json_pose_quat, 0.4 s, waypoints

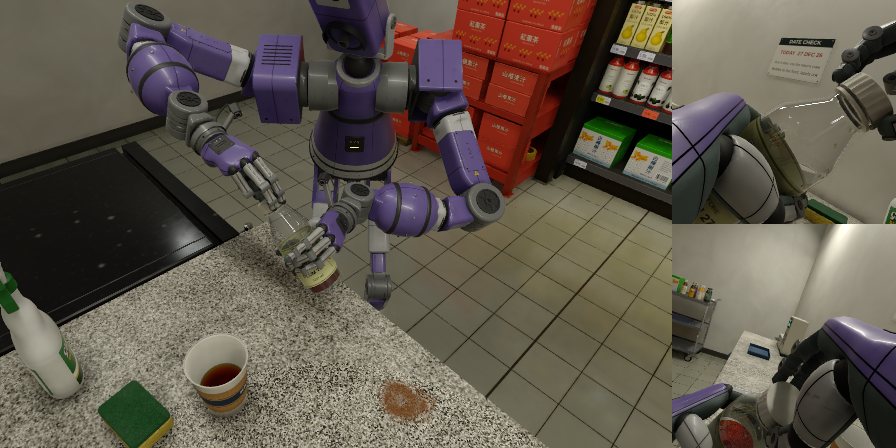R 521 -146 213, 27 54 -80, 71 45 54, 38, tips 10 20 124, 24 72 126, 5 74 126, -10 43 56. L 562 -120 123, 55 -79 -26, -77 -36 -53, 44, tips 19 -26 121, 22 -104 125, 4 -67 123, -14 -69 120. Camera 1120 -15 658, -77 -2 -64, -4 100 1
{"right": {"position": [0.521, -0.146, 0.213], "rotation": [0.002, 0.419, 0.850, 0.318], "gripper": 0.038, "thumb": [0.010, 0.020, 0.124], "index": [0.024, 0.072, 0.126], "middle": [0.005, 0.074, 0.126], "ring": [-0.010, 0.043, 0.056]}, "left": {"position": [0.562, -0.120, 0.123], "rotation": [0.113, 0.570, -0.554, 0.596], "gripper": 0.044, "thumb": [0.019, -0.026, 0.121], "index": [0.022, -0.104, 0.125], "middle": [0.004, -0.067, 0.123], "ring": [-0.014, -0.069, 0.120]}}

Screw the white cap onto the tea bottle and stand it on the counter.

{"right": {"position": [0.511, -0.166, 0.242], "rotation": [0.001, 0.416, 0.852, 0.318], "gripper": 0.058, "thumb": [0.014, 0.009, 0.124], "index": [0.023, 0.084, 0.126], "middle": [0.005, 0.086, 0.126], "ring": [-0.010, 0.041, 0.060]}, "left": {"position": [0.562, -0.120, 0.124], "rotation": [0.111, 0.570, -0.553, 0.597], "gripper": 0.030, "thumb": [0.021, -0.064, 0.104], "index": [0.022, -0.093, 0.128], "middle": [0.005, -0.056, 0.117], "ring": [-0.013, -0.058, 0.116]}}
